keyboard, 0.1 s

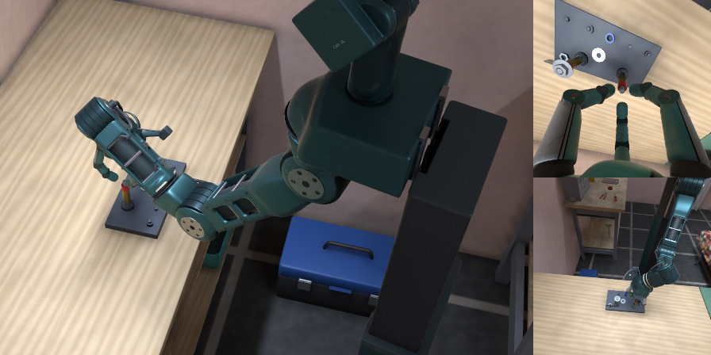R -231 1310 1137, -1 100 0, -37 0 -93, 26, tips 0 -21 153, 18 11 152, -18 11 152. Base. Camera 1432, 4 75 66, 100 -5 0

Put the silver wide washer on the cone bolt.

> r1
